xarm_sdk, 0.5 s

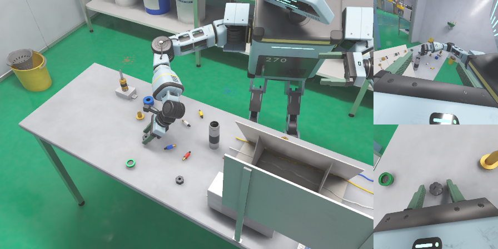R 511 -591 21, 12 -65 -75, -98 -18 0, 54. L 430 70 382, -1 -100 -7, -99 0 14, 110. Camera 1354 -199 1073, -66 -16 -74, -17 98 -6
right.set_servo_cartesian([511.1, -591.0, 20.8, 180.0, -41.2, -79.4])
right.set_gripper_position(416)
left.set_servo_cartesian([430.3, 69.8, 381.5, 116.9, -81.1, -27.3])
left.set_gripper_position(850)

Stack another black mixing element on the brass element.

right.set_servo_cartesian([511.3, -590.6, 21.3, 180.0, -41.1, -79.4])
right.set_gripper_position(161)
left.set_servo_cartesian([430.4, 69.9, 381.4, 116.8, -81.1, -27.2])
